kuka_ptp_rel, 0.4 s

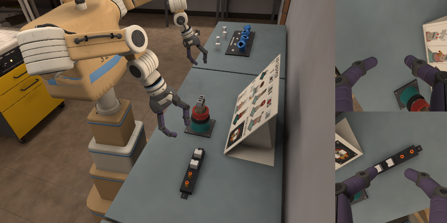R joints 131 45 -125 116 -66 -1 -73, 452 -329 255, 41 -5 -91, -59 -77 -23, 39, tips 0 -28 146, 0 28 147. L joints 108 37 -110 116 -68 -14 -35, 451 242 180, 41 -3 -91, 85 -36 39, 40, tips 0 28 146, 0 -28 147. Torso joints 581. Base. Camera 571 -860 780, -21 74 -64, 97 22 -7

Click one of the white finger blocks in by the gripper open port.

R: PTP_REL {A1 -0.10, A2 -0.04, A3 -0.03, A4 -0.23, A5 0.07, A6 0.03, A7 -0.17}
R: GRIP(39.3)
L: PTP_REL {A1 -0.05, A2 -0.10, A3 -0.01, A4 -0.23, A5 0.05, A6 0.06, A7 -0.13}
L: GRIP(39.9)
SET_base({forward -13.7, left 19.7, turn_left 9.82})
